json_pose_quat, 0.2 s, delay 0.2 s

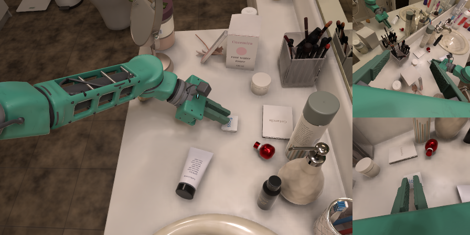R 426 62 27, 80 -11 -59, -14 -99 0, 12. L 486 333 328, 47 -67 -57, -84 -54 -5, 104. Base. Camera 385 -345 642, -13 55 -82, 99 6 -11
{"right": {"position": [0.426, 0.062, 0.027], "rotation": [0.032, 0.888, -0.061, 0.454], "gripper": 0.012}, "left": {"position": [0.486, 0.333, 0.328], "rotation": [0.202, 0.772, -0.435, 0.417], "gripper": 0.104}, "base": [0.000, 0.000, 0.000]}

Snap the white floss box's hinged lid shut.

{"right": {"position": [0.383, 0.065, 0.087], "rotation": [0.029, 0.888, -0.062, 0.454], "gripper": 0.058}, "left": {"position": [0.487, 0.332, 0.328]}}
